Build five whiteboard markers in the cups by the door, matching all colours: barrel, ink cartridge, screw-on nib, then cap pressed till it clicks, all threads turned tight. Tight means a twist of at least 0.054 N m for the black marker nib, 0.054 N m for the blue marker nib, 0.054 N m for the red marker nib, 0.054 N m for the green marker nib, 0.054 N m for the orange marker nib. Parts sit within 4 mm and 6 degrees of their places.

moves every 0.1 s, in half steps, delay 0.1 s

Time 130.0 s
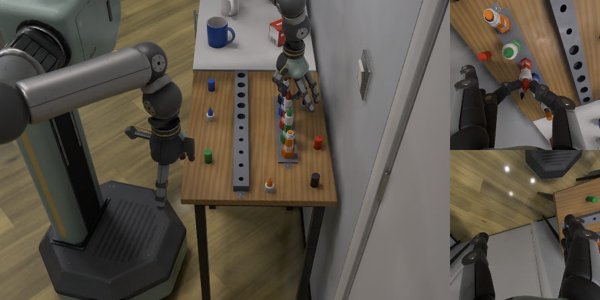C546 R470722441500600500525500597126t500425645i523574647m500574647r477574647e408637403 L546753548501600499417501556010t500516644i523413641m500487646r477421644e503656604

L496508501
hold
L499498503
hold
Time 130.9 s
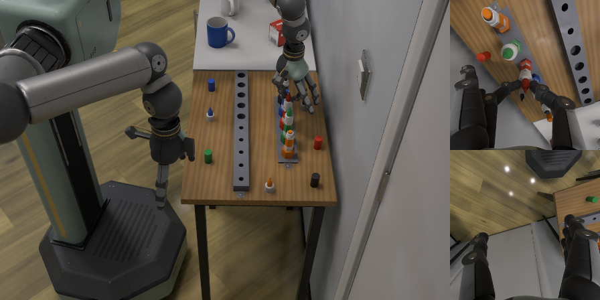C546 R470722441500600500525500597126t500425645i523574647m500574647r477574647e408637403 L546754548501600499417501556010t500516644i523413641m500487646r477421644e503656604

L499500503500594500500
L498498501498612501500e497476484
L498498501498614501500
L498500501500614500500
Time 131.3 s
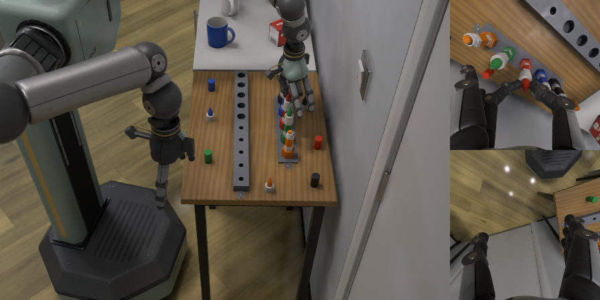C546 R470722442501600500525500597126t500425645i523574647m500574647r477574647e408637403 L546754548500600498459501591010t500516644i523413641m500488646r477421644e503653603

L499500503500614500500
L499500503500612500500e500498487
L499500503500614500500e503510495
L499500503500614500500e503510495
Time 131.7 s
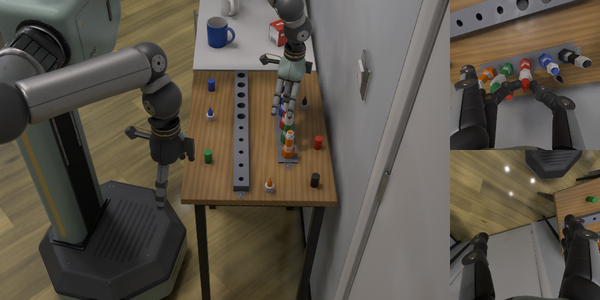C546 R470722441500600500525500597126t500425645i523574647m500574647r477574647e408637403 L546754548499600499551501586010t500516644i523413641m500488646r477421644e502650600

L498498501498612501500e503508491
L498498501500614500500e502506493
L498500501500616500500e501504491
L498500501500614500500e502506493
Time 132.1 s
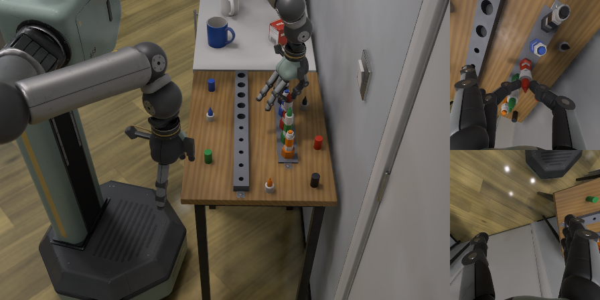C546 R470722441500600500525500597126t500425645i523574647m500574647r477574647e408637403 L546754548498600501598501517010t500516644i523413641m500487646r477421644e502651600

L499498503500612500500
L499500503500614500500e500500494
L498500501498614501500e501504497
L498498501498614501500e502506499
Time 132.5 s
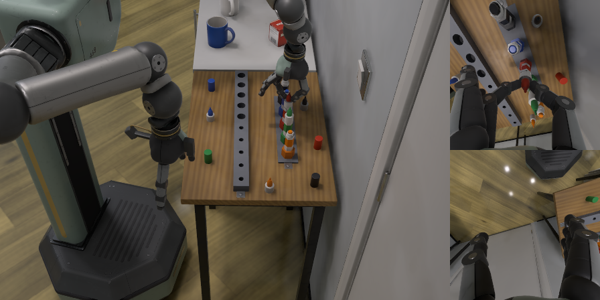C546 R470722441500600500525500597126t500425645i523574647m500574647r477574647e408637403 L546754548499600502578502437010t500516644i523413641m500487646r477421644e502651599

L499498503500614500500e502506499
L498500501500616500500
L498500501498614501500e499498498
L496498501498614501500e501506504
